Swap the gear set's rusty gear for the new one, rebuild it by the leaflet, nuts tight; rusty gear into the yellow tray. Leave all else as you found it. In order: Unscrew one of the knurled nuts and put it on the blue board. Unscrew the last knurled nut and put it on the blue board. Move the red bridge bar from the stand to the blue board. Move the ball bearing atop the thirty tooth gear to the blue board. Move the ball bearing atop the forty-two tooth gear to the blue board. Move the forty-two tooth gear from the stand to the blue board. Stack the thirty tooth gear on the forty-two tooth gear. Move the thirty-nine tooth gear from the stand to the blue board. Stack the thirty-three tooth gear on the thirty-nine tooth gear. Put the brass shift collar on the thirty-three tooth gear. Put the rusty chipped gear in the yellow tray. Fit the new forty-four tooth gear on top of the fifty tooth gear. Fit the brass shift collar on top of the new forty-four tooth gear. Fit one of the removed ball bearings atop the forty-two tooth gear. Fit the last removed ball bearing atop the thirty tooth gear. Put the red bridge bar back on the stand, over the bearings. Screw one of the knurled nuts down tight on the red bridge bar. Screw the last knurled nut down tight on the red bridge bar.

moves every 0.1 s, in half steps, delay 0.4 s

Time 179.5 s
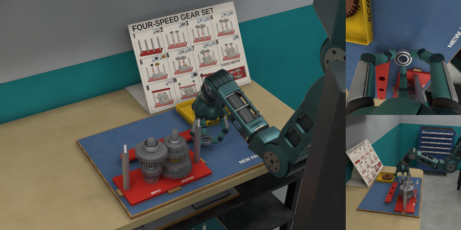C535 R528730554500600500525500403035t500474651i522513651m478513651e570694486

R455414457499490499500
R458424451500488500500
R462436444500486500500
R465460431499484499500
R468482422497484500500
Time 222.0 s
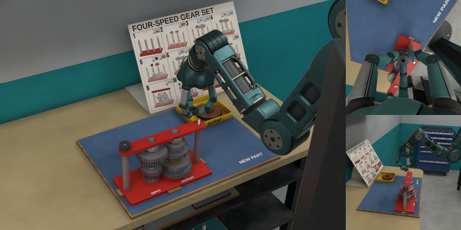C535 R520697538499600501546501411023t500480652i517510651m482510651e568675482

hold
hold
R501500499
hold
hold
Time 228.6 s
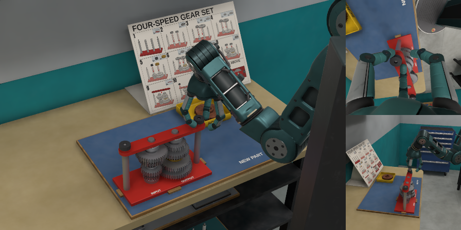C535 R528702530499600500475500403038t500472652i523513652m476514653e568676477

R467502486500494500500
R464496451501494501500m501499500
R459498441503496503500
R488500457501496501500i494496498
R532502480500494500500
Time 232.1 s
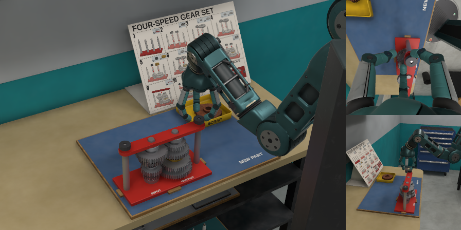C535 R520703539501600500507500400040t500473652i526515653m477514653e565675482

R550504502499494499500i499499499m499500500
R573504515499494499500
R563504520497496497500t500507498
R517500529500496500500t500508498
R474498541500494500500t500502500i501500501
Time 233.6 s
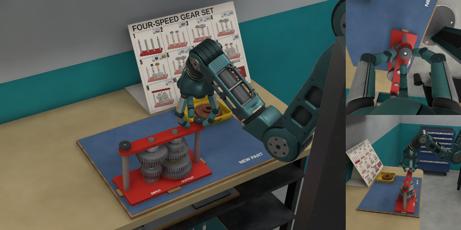C535 R519702528500600500524500403039t500472652i525514653m477513653e568677477

R513500531500496500500t500509498
R469498537500494500500t500503500
R444498544501494499500t500500501
R445500531501494499500t500498500m506497498
R467504489500494500500m507496498
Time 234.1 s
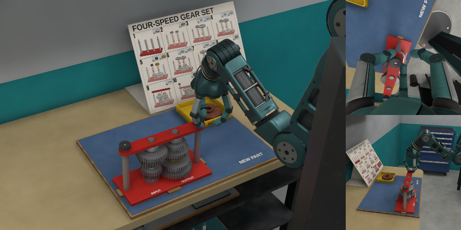C535 R528703534500600500530500405038t500473652i523513652m475514653e573678477

R489502450500494503500t500499500m502499499
R496498427500494503500
R504498439500494500500i492496499
R526500480500494500500
R546504518500494500500i498499500
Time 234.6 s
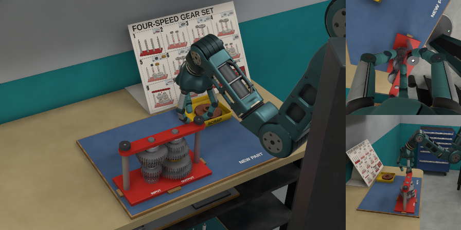C535 R519703533500600500536500407042t500472652i530517654m477513652e569676479

R564504534499496499500t500503499
R554504536497496497500t500507498i501501500
R510500533497496500500t500508498
R465496533500496500500t500502499
R439498534m501499500
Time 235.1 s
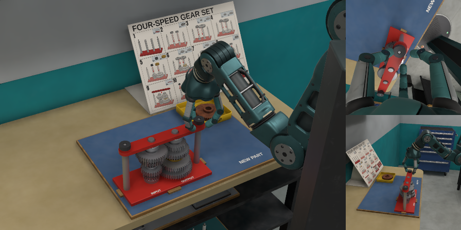C535 R525703531500600501542501409041t500467654i523513652m477513652e575678475

R442500523503496500500m506496499
R468504485500492500500m507496498
R493502451t500499501m502499500
R504498428500504503500i496498499
R511498440i492495498
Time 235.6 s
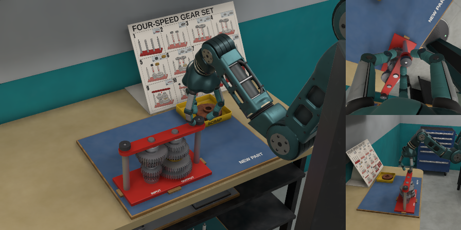C535 R519702538501600500546499411039t500473652i524514653m475515653e568675482

R529500483500496500500
R529504521499488499500i498499500
R515508540500486497500t500503499
R509506535499490499500t500504499i501501501
R506500517
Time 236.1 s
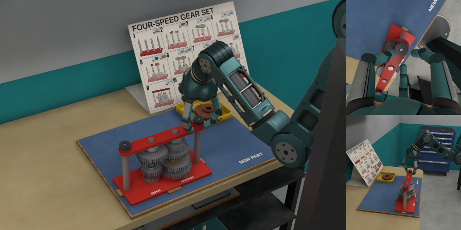C535 R521702527499600500548501412039t500470653i523513652m476514653e573678475

Rt500506500i495497500m505497500
hold
R494500497t500505500m505497500
Rt500500499i495497499m505497499
Rt500511495i487493493m513493493
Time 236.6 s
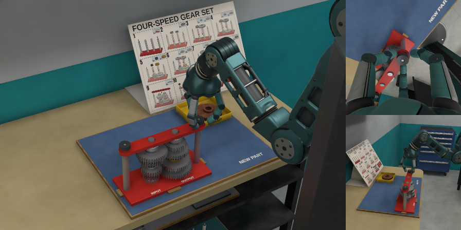C535 R523703533500600499554500416036t500474653i523513653m477513653e573677477

R503500500t500523488i472484481m527485482
Rt500526486i470483478m529483478
R500498500t500531482i465480472m534480472
Rt500534478i462478466m537479467
R501498501500522500500t500529483i466480473m531482475
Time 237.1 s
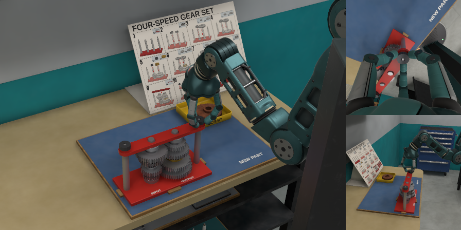C535 R522703533500600500554500416023t500478652i517510652m484509651e573677477

R501498501500564500500t500526485i469482477m528484479
R503496500500594500500t500529483i465480473m532482474
R503498500501602499500t500533479i462478467m536479468
R503498500500604497500t500536475i459476461m539478463
R503496500499606499500t500536476
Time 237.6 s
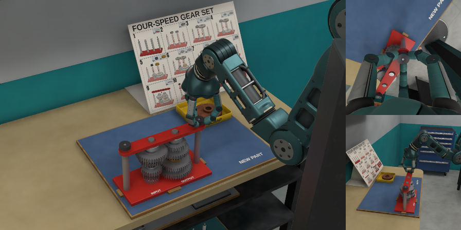C535 R522703533500600500527500404022t500479651i517510651m485509651e571677477

R504496498500584500500i459476462
R500496503503542500500i462478465
hold
Ri464479466
hold
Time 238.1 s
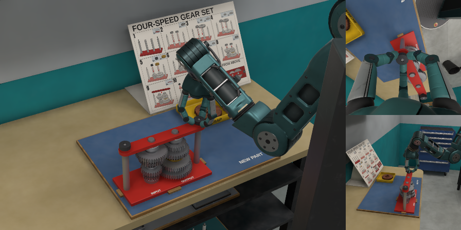C535 R522704533500600500447500415021t500479652i514508650m483510651e562673482

Rt500520490i479488486m524486485
R500496503499504501500t500499500i499500500m501500500
Ri501500500m499500500
R499498504500504500500t500499500i501501500m499500500
R499500504500480500500t500499499i501501499m500500499
R500500503500438500500t500498499i501501499m499500499
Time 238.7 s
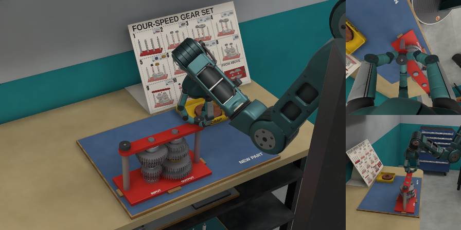C535 R522703532500600500446500416023t500478652i514508651m482510652e561673482

R500500500500406500500t500492500i508505500m493504500
R501500499500396500500t500493501i511506501
R501500499499398501500t500505501i504502501m502499501
R500500500500398503500t500510501i502501501m507496501
R499500501501420501500t500511500i501501500m509495500
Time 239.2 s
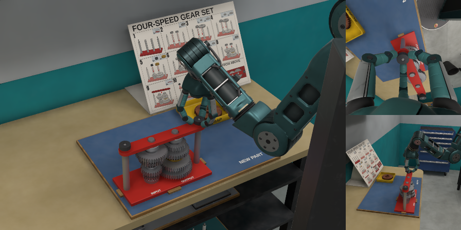C535 R522703533501600500482500402031t500474651i519511651m479512651e565675480

R501500501501460501500t500507497i488493496m511494495
Rt500519488i471483484m524486483
Rt500530479i460477470m536479468
R501498499500500500500t500528481i467481475m534480471
R503498500i467481475
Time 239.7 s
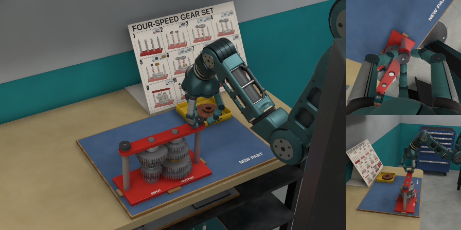C535 R522703533500600500554500416030t500479653i524514651m482510653e572677477

R503496500500514500500t500530480i464479470m536479467
R504496498500540500500t500531479i462478468m538478465
R501496499500558500500
R503496500500566500500t500532478m536479466
R504496501500568500500t500532479m534479468
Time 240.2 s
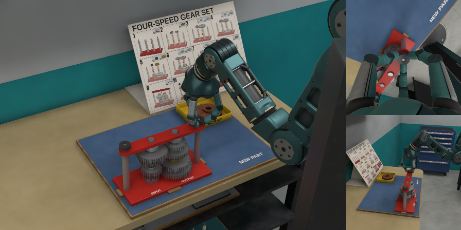C535 R522704533500600500551500414022t500481650i518510649m484509650e572677477

R507496501501570499500
R509496502501558499500i461477466m533480470
R510496501501532499500
R508498497500514500500i460476464m534479469
R506498497i461476465m536478467
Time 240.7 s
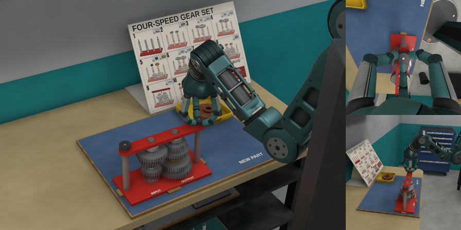C535 R521704533500600500499500400022t500479650i519511650m487508649e567676478

hold
Rt500517492i478486486m521487487
R504498496t500499500i499500500m501500500
R504498496499502499500i501500500m499500500
Rt500499500i501501500
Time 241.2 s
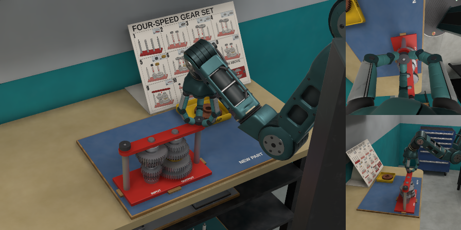C535 R522703533500600500486500401022t500481650i518511650m485509650e566675479

R503490497t500499499i501501499m500500499
R501474499500502500500t500499499i502501500m499500499
R506450503t500496500i505503501m496502500
R515430508t500487501i511506501m488507501
R519430512t500482502i515509502m483510502
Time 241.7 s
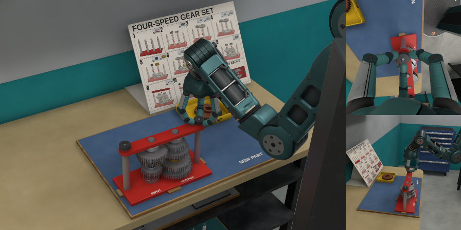C535 R522703533500600500486500401028t500477651i520511650m481511651e566675480

R519448512t500484502m485509502
R515470511i508505501
R507488504
Ri502501500m498501500
R501500499
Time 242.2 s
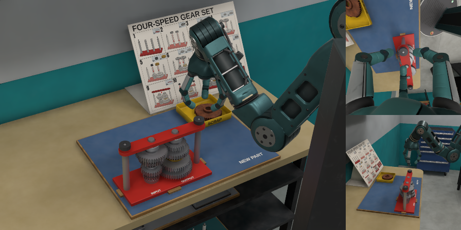C535 R525687535500600500485500401060t500461652i533519652m467519652e561672485

R500500500500502500500
hold
hold
hold
hold
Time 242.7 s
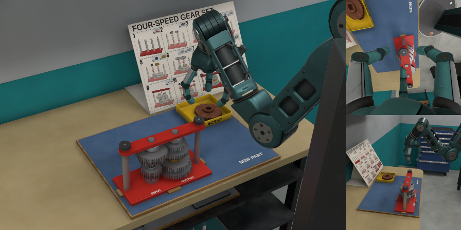C535 R526686535500600500485500401069t500457652i537521652m463521653e561672486

hold
hold
hold
hold
hold
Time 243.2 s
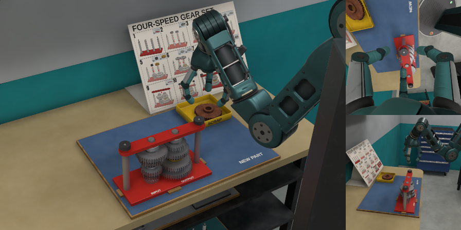C535 R526686536500600500484500401069t500457652i537521652m463522653e561672486

hold
hold
hold
hold
hold
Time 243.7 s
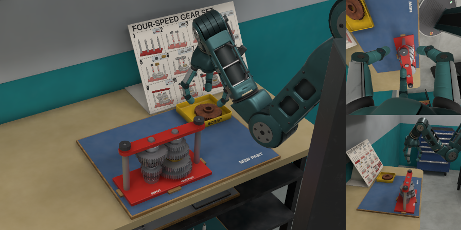C535 R526686536500600500484500401069t500457652i537521652m463522653e561672486

done
